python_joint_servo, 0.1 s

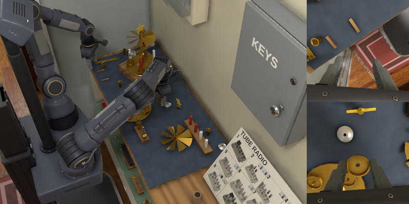R joints -13 57 26 73 -42 70 50, 526 21 98, -1 0 -100, 0 -100 0, 40. L joints 11 -1 -17 121 -23 52 -55, 296 381 136, 0 0 -100, -64 -77 0, 51. Torso joints 498. Base. Camera 34 -1103 1386, 26 64 -73, 92 -40 -3
right.servo_j([-0.220, 1.001, 0.453, 1.275, -0.728, 1.229, 0.878])
right.gripper.move(0.040)
left.servo_j([0.186, -0.011, -0.303, 2.119, -0.401, 0.899, -0.956])
left.gripper.move(0.051)
torso.move(0.498)
base.move(0.000, 0.000, 0.000)

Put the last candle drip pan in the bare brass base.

right.servo_j([-0.282, 0.983, 0.469, 1.392, -0.731, 1.177, 1.013])
right.gripper.move(0.030)
